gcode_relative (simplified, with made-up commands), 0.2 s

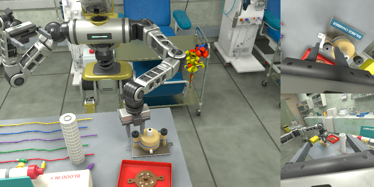R 327 -223 399, 65 75 -13, 75 -66 1, 110. L 549 159 95, 0 0 -100, -27 96 0, 45. Camera 1296 166 867, -79 2 -61, 3 100 -2

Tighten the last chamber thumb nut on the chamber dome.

T2 G91 G1 X-3.3 Y0.2 Z34.5 A-0.6 B-1.9 C4.5 S44.5
